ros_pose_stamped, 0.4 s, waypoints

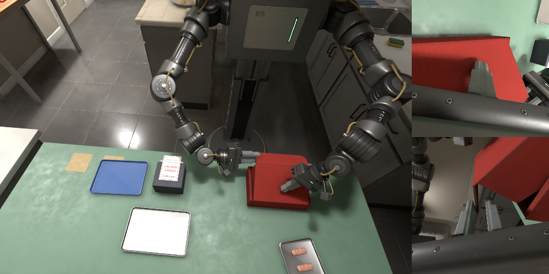R 545 -29 135, -11 99 -5, 43 0 -90, 18. L 661 75 119, 12 -56 -82, -21 -82 53, 0. Base. Camera 984 -211 866, -58 -3 -81, -7 100 2
right_pose: {position: {x: 0.5450, y: -0.0288, z: 0.1353}, orientation: {x: -0.698, y: -0.199, z: -0.116, w: 0.678}}
right_gripper: {position: 0.0185}
left_pose: {position: {x: 0.6613, y: 0.0745, z: 0.1190}, orientation: {x: 0.950, y: -0.085, z: 0.089, w: 0.288}}
left_gripper: {position: 0.0000}
base: {forward: 0.0000, left: 0.0000, turn_left: 0.000}

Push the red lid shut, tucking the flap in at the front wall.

right_pose: {position: {x: 0.5463, y: -0.0512, z: 0.1382}, orientation: {x: -0.701, y: -0.200, z: -0.119, w: 0.675}}
right_gripper: {position: 0.0184}
left_pose: {position: {x: 0.6592, y: 0.0741, z: 0.1163}, orientation: {x: 0.950, y: -0.085, z: 0.089, w: 0.288}}
base: {forward: 0.0001, left: 0.0000, turn_left: 0.000}
